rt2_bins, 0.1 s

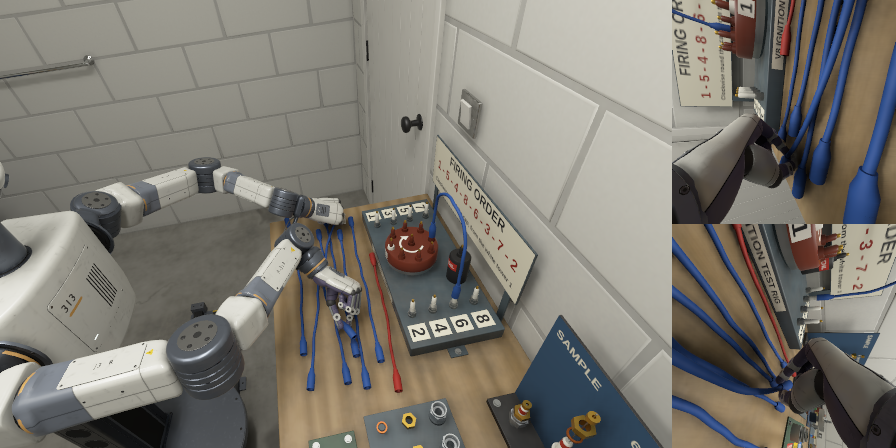R 632 -22 861, -6 -64 -76, 100 -9 0, 0, tips 3 32 123, 17 49 125, 6 45 62, -10 43 55, -22 42 51. L 646 362 837, 24 60 -76, -94 35 -2, 2, tips 15 -34 124, 16 -58 125, 7 -44 64, -10 -42 57, -22 -41 51. Base. Camera 630 -478 1580, 1 74 -67, 99 -10 -10

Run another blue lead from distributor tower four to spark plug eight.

0 128 126 130 137 127 130 255 128 128 128 128 128 128 128 128 128 128 128 128 128 128 128 128 131 131 119 126 139 255 128 128 128 128 128 128 128 127 128 128 128 128 128 128 128 128 128 128
